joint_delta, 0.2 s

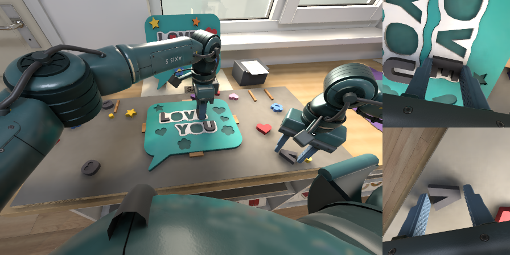R joints 124 101 -120 143 -91 97 95, 248 -346 34, 0 0 -100, 79 62 0, 48. L joints 96 -21 -99 46 -78 86 -33, 471 -164 39, 0 0 -100, 99 -15 0, 39. Torso joints 263. Base. Head -16 48. Camera 105 -22 389, 64 -19 -74, -28 -96 0

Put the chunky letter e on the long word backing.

R499502500500498500499500 L500500500501500500501494 B500500500
